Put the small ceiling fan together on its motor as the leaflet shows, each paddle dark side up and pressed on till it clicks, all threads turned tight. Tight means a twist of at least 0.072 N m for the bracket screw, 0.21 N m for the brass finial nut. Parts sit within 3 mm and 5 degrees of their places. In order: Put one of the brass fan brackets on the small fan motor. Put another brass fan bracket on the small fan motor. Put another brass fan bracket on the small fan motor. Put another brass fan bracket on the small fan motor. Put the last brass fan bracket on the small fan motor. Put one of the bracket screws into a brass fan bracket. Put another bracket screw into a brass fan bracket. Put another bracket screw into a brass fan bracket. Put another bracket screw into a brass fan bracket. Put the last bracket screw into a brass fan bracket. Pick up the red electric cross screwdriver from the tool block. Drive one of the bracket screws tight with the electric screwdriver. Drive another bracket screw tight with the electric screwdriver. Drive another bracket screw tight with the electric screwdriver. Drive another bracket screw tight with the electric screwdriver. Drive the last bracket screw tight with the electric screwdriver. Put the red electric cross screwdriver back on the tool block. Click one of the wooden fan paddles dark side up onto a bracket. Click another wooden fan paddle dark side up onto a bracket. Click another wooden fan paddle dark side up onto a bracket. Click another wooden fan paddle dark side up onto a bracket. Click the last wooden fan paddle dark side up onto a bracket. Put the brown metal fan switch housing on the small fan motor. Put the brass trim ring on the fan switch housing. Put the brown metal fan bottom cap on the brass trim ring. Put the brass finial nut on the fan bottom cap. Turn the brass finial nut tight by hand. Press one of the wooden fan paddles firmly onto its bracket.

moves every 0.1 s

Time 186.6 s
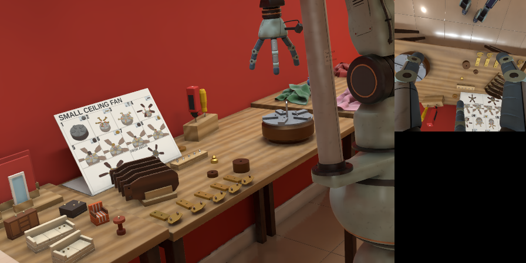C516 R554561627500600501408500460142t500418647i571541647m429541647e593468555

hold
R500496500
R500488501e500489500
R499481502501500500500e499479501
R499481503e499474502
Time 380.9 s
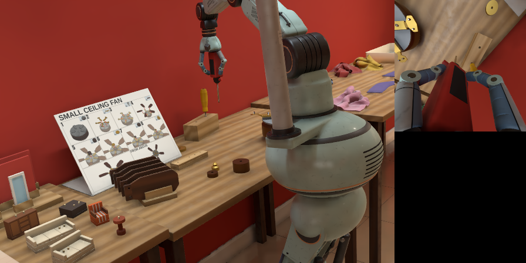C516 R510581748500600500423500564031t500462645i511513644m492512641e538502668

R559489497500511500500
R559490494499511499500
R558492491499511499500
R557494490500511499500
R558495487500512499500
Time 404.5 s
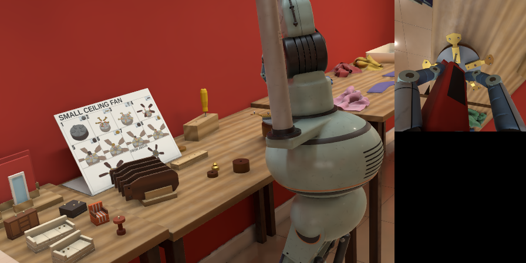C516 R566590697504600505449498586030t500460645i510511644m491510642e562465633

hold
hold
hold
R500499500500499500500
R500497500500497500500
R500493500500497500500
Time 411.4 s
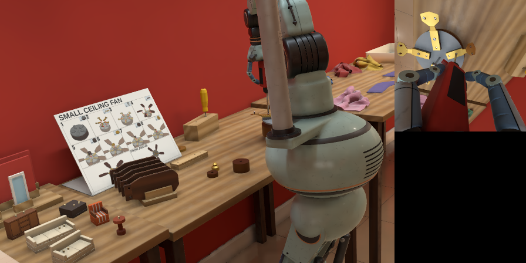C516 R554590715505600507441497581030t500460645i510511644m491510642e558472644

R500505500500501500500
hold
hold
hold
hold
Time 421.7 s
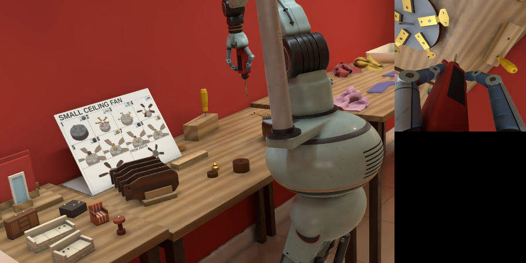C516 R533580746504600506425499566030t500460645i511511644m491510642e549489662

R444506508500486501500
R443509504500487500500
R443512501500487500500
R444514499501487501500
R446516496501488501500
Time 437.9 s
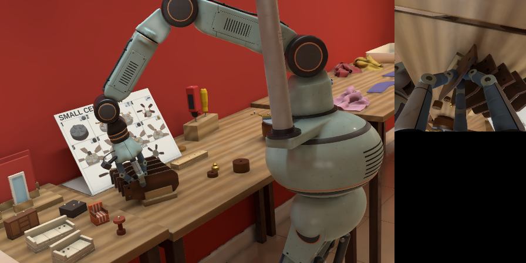C516 R440632588524597511457500590004t500487646i508505646m495504646e485508589

Rt500539469i459476453m537477454
Rt500537471m537477454
Ri462476455
hold
hold
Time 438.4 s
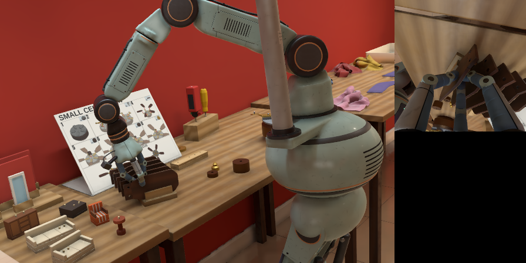C516 R440632588524597511457500590000t500489646i505505645m496504645e485508589

R500493500
R500485500
R500475500
R500466500
R500459500
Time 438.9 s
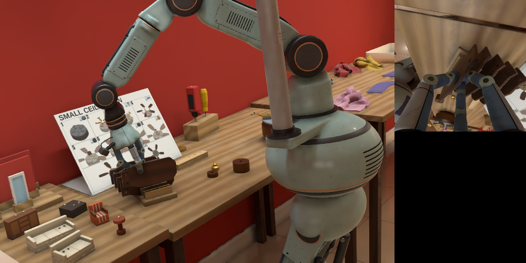C516 R440619588523597511457500590000t500489646i505505645m496504645e489502589

R500457500
R500463500
R500471500
R500485500
R500495500
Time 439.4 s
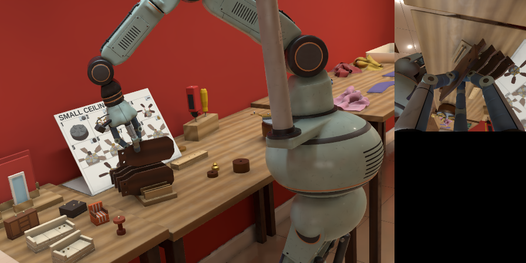C516 R440604587523597511457500590000t500489646i505505645m496504645e495492590

hold
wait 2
B501497500
B502492500
B502486500
B503481500
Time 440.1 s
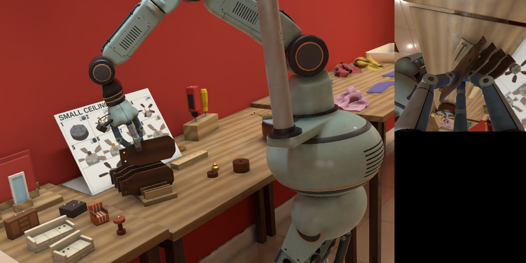C516 R441604590524597511457500590000t500489646i505505645m496504645e497492593

B505476500
B506472500
B506469500
B506466500
B507465500
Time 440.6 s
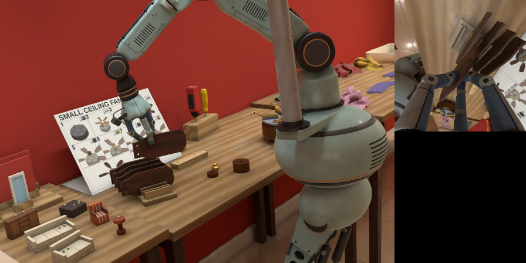C516 R450604604524597511457500590000t500489646i505505645m496504645e506492606

B507465500
B507465500
B506466500
B506468500
B506472500
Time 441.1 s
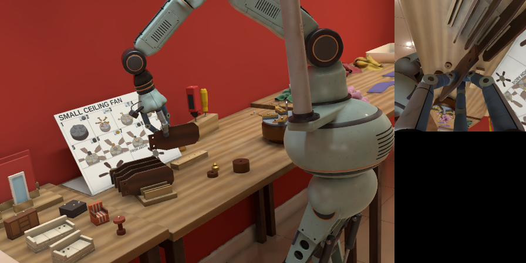C516 R460604619523597511457500590000t500489646i505505645m496504645e516492622

B505476500
B504480500
B503485500
B501491500
hold
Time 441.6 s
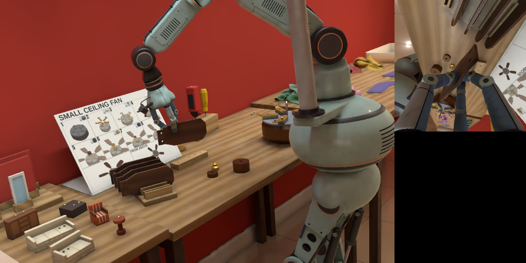C516 R466604629523597511457500590000t500489646i505505645m496504645e521492631

hold
hold
hold
hold
hold
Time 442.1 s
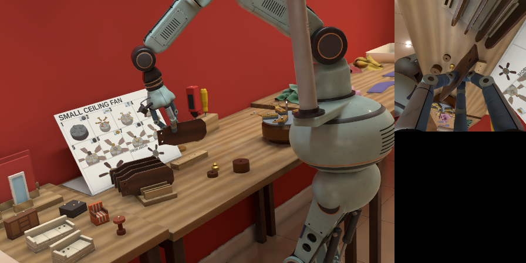C516 R466604628523597511457500590000t500489646i505505645m496504645e521492631

hold
R502495509500500498500
R504490521500499497500
R507486533500498495500
R510484543500498493500
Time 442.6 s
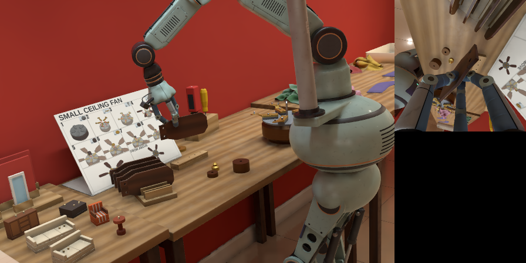C516 R467601634526596511456502590000t500489646i505505645m496504645e522491635

R513483550500498491500
R517484554500498490500
R520486556499498490500
R523488556498498490500
R526490555497498489500
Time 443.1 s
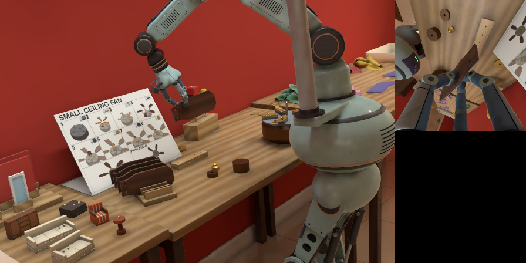C516 R478592666543590510454512588000t500489646i505505645m496504645e524490649

R529491554496498489500
R531493551496499489500
R534494550495499489500
R537496548494499489500
R539497547494499490500
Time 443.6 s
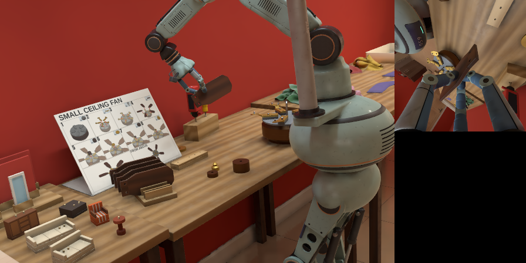C516 R496588694560580503456529585000t500489646i505505645m496504645e528492664

R542499545492500490500
R544500542492500490500
R546502540491501490500
R548503538490501491500
R550505535489501492500
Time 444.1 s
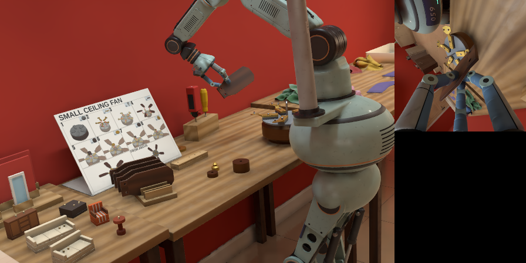C516 R521588717573568489464551578000t500489646i505505645m496504645e534496681

R552507532489502492500
R554508529488503492500
R554509526487503493500
R555512523486503494500
R557514521486503495500
